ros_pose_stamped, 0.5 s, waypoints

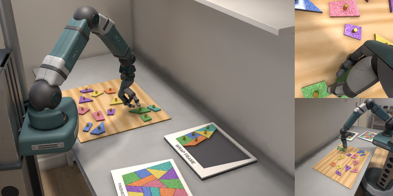R 392 368 53, 46 -38 -80, -64 47 -60, 13, tips 19 14 125, 20 43 117, 5 40 64. Base. Camera 302 -1335 985, 8 88 -46, 99 -11 -4
pose: {position: {x: 0.3922, y: 0.3676, z: 0.0533}, orientation: {x: -0.423, y: 0.848, z: -0.290, w: 0.129}}
gripper: {position: 0.0128}
thumb: {thumb_x: 0.0187, thumb_y: 0.0135, thumb_z: 0.1253}
index: {index_x: 0.0200, index_y: 0.0427, index_z: 0.1174}
middle: {middle_x: 0.0052, middle_y: 0.0400, middle_z: 0.0642}
base: {forward: 0.0000, left: 0.0000, turn_left: 0.000}

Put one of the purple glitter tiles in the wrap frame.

pose: {position: {x: 0.2625, y: 0.4545, z: 0.0538}, orientation: {x: -0.780, y: 0.561, z: -0.214, w: 0.174}}
gripper: {position: 0.0126}
thumb: {thumb_x: 0.0186, thumb_y: 0.0138, thumb_z: 0.1253}
index: {index_x: 0.0200, index_y: 0.0423, index_z: 0.1171}
